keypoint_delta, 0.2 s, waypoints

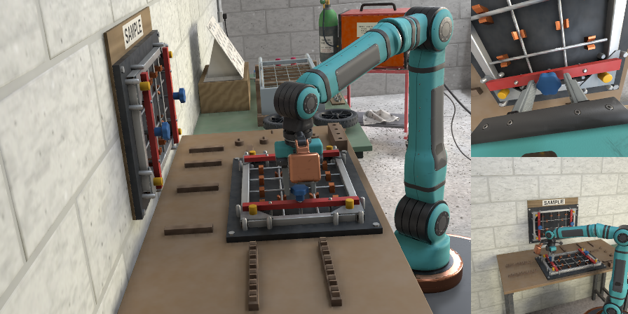R 112 576 1317, 0 100 0, 100 0 0, 54. Camera 663, -3 34 94, 100 8 0

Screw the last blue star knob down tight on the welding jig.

R500500500513500456486500541
